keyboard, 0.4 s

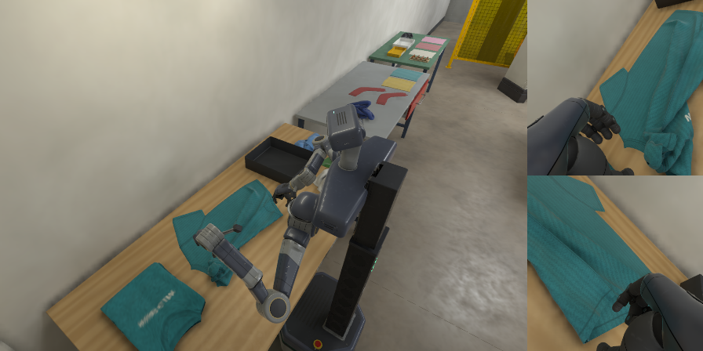R 88 1089 1076, 0 100 0, -91 0 42, 28, tips 15 17 124, 15 77 125, 6 44 74, -10 40 66, -22 40 59. L -205 946 689, 0 100 0, 42 0 -91, 47, tips 15 -16 125, 21 -78 125, 4 -78 125, -12 -78 122, -28 -80 109. Base. Camera 1987, 0 64 77, 100 0 0

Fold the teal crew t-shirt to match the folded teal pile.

R> a2 f12 s4 x15 thumb 1 14 -1 index 2 -13 -2 middle 0 -1 -3 ring 0 0 -3 little 0 0 -2 L> x1
